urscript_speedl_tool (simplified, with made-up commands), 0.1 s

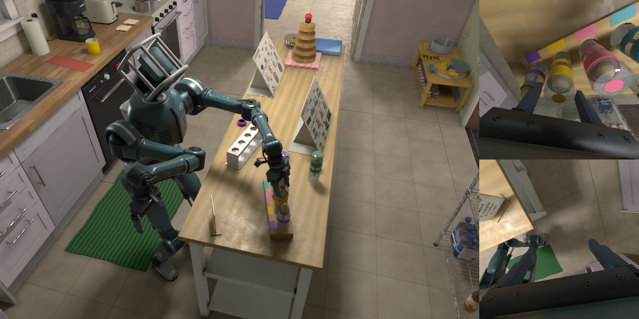R -329 1044 833, 0 100 -1, -42 -1 -91, 110. L 180 1120 1047, 24 96 -17, 57 0 82, 63. Base. Camera 1297, 0 67 74, 100 0 0

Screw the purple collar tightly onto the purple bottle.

right: speedl(in_tool([0.000, 0.000, 0.000, 0.00, 0.00, 0.00]), a=5)
right: rq_move(0)
left: speedl(in_tool([0.024, 0.070, -0.175, 0.01, 0.02, 0.00]), a=5)
left: rq_move(108)
set_base([0.000, 0.000, 0.00])
